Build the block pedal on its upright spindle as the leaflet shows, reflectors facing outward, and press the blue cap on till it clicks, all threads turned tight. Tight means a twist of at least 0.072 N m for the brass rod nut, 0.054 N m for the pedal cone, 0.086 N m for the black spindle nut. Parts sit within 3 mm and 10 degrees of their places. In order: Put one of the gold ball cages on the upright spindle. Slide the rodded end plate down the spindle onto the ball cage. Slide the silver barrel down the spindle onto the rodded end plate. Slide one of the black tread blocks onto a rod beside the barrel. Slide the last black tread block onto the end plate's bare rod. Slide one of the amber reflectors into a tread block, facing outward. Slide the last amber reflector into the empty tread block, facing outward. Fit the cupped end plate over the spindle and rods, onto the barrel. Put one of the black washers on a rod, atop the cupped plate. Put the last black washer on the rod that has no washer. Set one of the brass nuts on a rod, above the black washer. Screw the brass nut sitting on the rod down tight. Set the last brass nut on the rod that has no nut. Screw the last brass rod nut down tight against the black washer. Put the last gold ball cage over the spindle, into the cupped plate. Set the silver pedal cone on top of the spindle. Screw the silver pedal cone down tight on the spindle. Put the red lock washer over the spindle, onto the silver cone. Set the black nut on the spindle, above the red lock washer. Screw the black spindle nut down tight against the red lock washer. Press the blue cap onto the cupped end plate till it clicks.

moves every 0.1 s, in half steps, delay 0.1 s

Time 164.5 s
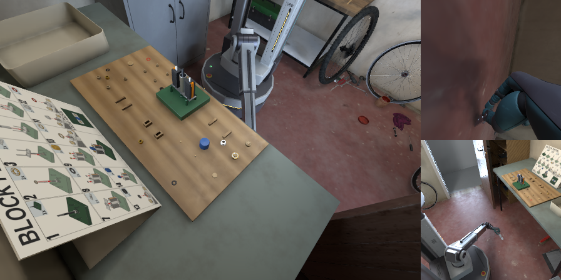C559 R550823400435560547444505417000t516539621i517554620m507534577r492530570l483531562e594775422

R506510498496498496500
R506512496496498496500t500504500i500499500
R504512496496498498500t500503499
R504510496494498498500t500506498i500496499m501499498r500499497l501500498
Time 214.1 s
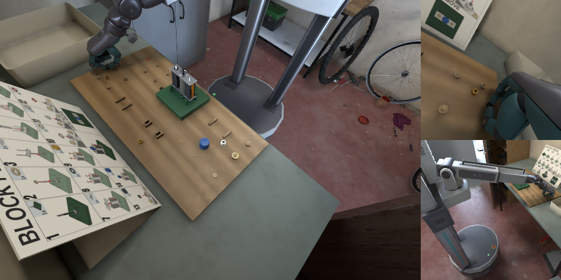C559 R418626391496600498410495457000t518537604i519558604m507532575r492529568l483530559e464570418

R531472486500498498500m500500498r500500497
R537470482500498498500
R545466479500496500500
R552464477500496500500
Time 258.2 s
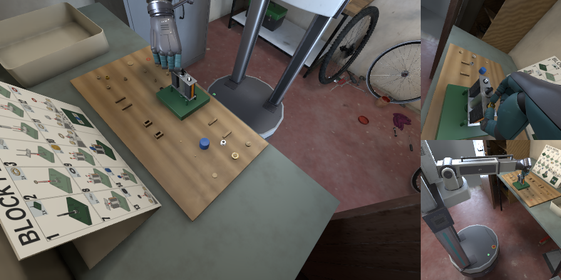C559 R481601368506600495536493407000t517536605i519560605m507536587r491532579l482532570e483550409

R498500500504564494500t501506496i501493496m500498496r501499496l502499496
R502500502507604492500t501507496m500498496
R502498504507618492500t501508496i502492496m500498496r500499496l502499496
R502498504506616494500m500498496r500499496l502499496
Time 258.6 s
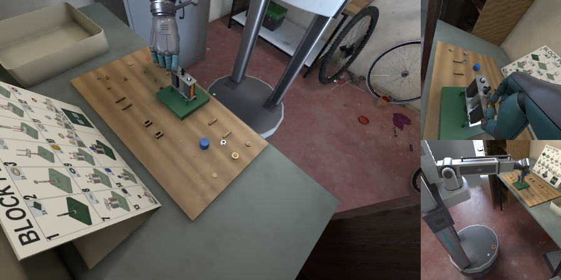C559 R481602368507600495488496401000t517536603i519559604m507535583r492531575l483531567e498549414

R502498502506608496500t501508496m500498496r500499496
R502498500506604496500m500499496r500499496l501499496
R502498498506600496500m500499496r500499496
R502498498506598496500i500494497m500499496
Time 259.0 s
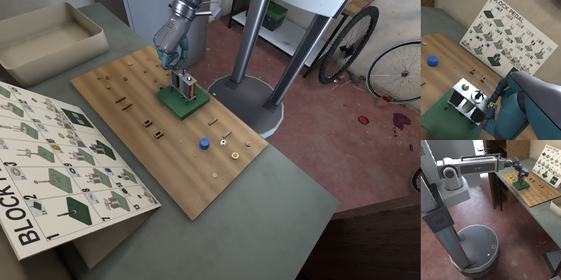C559 R481602369508600494421503438000t517537604i520559604m507533578r492529571l484530562e515547408

R502498498508606497500t501503498i500497498m500499500r500500499l500500501
R500498498510612495500t500499500i501500500m500500503r500501502
R498498498508586499500i501501500m500501503
R498498498504540500500t500499500
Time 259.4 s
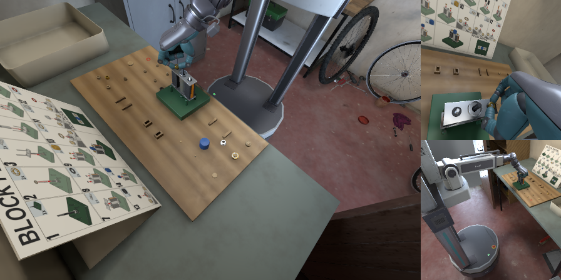C559 R482601369507600494401508510000t517536605i520560604m507532578r492529571l484530562e520546392

Rt500499500i499501500
Rt500498500i499501500
Rt500496500i499503500
R498500500500492500500t500498499i500501500
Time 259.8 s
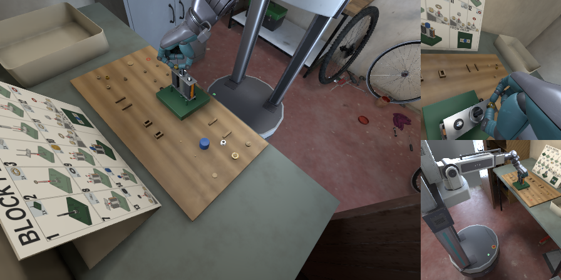C559 R482601369506600494402507519000t517534605i520561604m507533579r492530572l484530562e520546390

R498502500498452502500t500500499
R496502500496410504500m500501503r500500502l500500502
R496500502494396506500i499500500m500502505r499501503l499501504
R494498502491396507500m500502506
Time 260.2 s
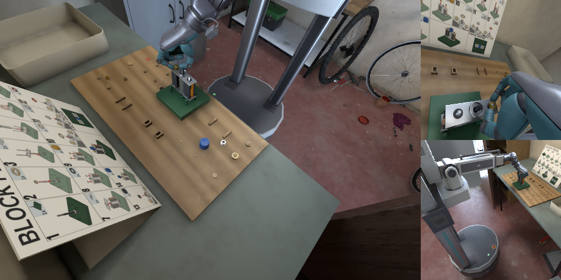C559 R481602369508600496403506476000t517533604i520562604m507533580r492530573l484530563e518546402

R494498500491398507500r500501503
R494500500492398505500r500500502l500501503
R494500498492396505500l500501504
R494500498490390505500m500501501r500500501
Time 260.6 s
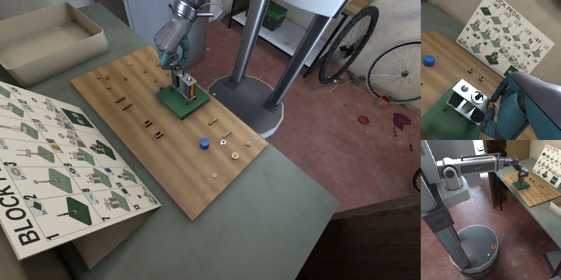C559 R481602369506600496445501417001t517533604i519562604m507535585r492531577l483531567e506548413

R496500496490384503500t500503500i500498500m499501502r500501501l500501503
R496500494490384503500t500505501i500496500
R496498494492400503500
R498498498494438502500t501500500i500499500
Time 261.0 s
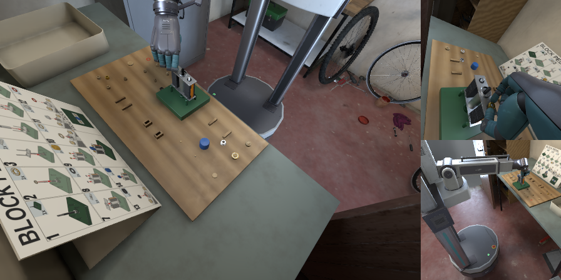C559 R481601368505600495523494403000t517535604i518561605m506536586r491532578l482532570e485549410

R500500500500494498500t501502497i501496497m500500498r500499497l500500499
R500502502504558494500t501505496i502494496m501498496r500499496l501499497
R500500502507602492500t500507496i501493496m501498496l501499496
R500498504507616492500t500508496i501492496m500498496r500499496l502499496
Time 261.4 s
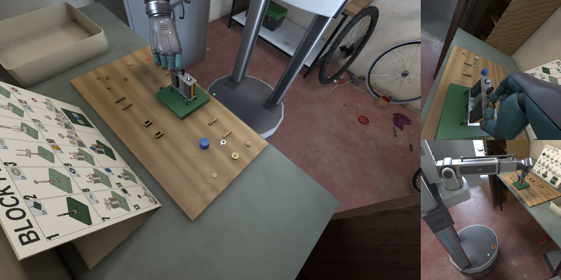C559 R480602368507600495511495401000t518536603i519560604m506535584r492531576l483531568e493549413

R500498504506616494500t501508496m500498496r500499496l502500496
R500498502506608496500t501508496m500498496r500499496l501500496
R502498502506604496500m500499496r500499496l501499496
R502498500506600496500m500499496r500499496l500499496
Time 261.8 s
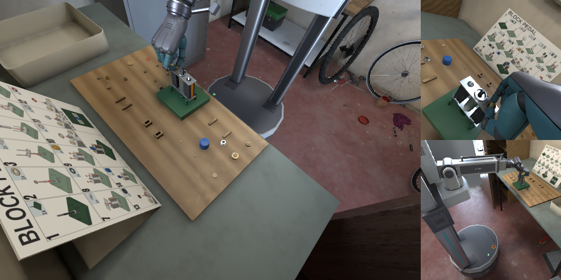C559 R481602368508600495436501424000t518536604i519559604m507532579r492530572l484531562e511547410

R500498500506600496500
R500498500508606497500t500504498i500497499m500499499r500500499l500501500
R500498500508614495500t500500499i500501500m500500502r500501502l500501502
R500498500506588498500t500499500
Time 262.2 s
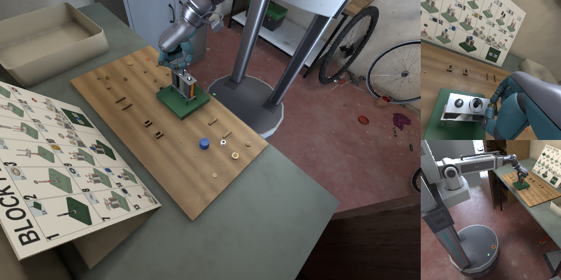C559 R482602369508600494401507489000t518536604i519559604m507532576r492529570l484530560e520546395

R500498500504542500500t500499500i500501500l500500502
Rt500498500i500501500
Rt500498500i500501500
Ri500500499
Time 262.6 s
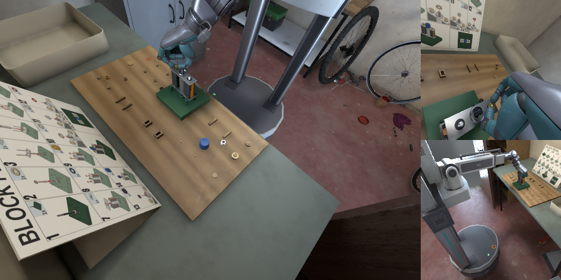C559 R482601369506600494402507518000t518535604i519561604m507532578r492530572l483530562e520546390

R498502500500470502500i500501500
R496502500496426504500
R496500502494398504500
R494498502494394506500
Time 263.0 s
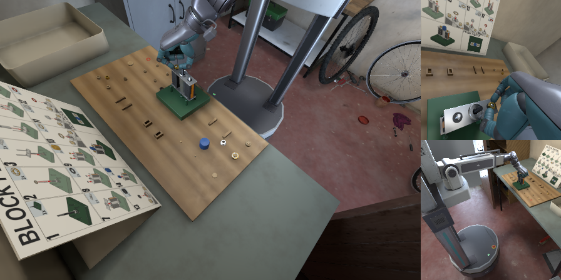C559 R482602369507600495401506484000t518534604i519562604m507532578r492530572l483530562e519546401

R494498500491398507500
R494500500492400505500m500501501r500500501l500500501
R494500500492398505500m500501503r500500502l500500503
R494500498490392505500m500501503r500500503
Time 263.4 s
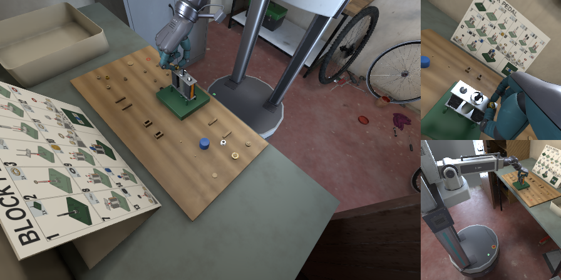C559 R481602369507600497439502421000t518534604i519563604m507532579r492530572l483530562e507548412

R494500496490388505500t500502500i500499500m500504507r499501505l499502508
R496500494490384503500t500505500i500496500
R496498494492388503500
R496498498494422502500t500503500i500496499
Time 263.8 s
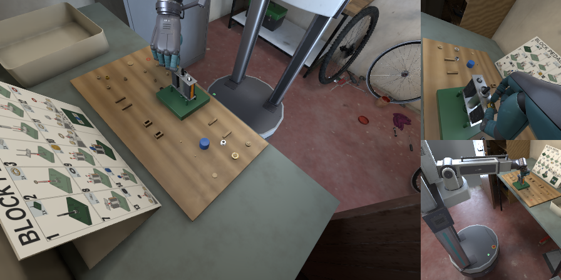C559 R481602368506600495515495401000t518536604i519561604m507536586r491531578l482532569e487549410

Rt500500499i500498499
R500500500500532496500t500503497i501495497m500499498r501499496l500500499
R500500502504588494500t501506495i502492495m500498496l501499496
R500500504509614493500t501507496m500498496
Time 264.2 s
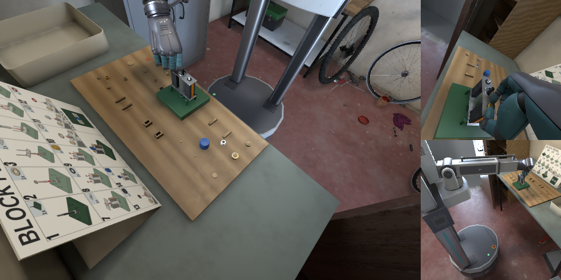C559 R481602368507600495520494402000t518536604i519560604m507536585r491531577l482532569e490549412

R500498502508620495500t501508496i501492496m500498496r500499496l502500496
R500498502506614496500m500498496r500499496l501500496
R502496502504604496500m500499496r500499496
R502498500504600496500m500499496r500499496l501499496
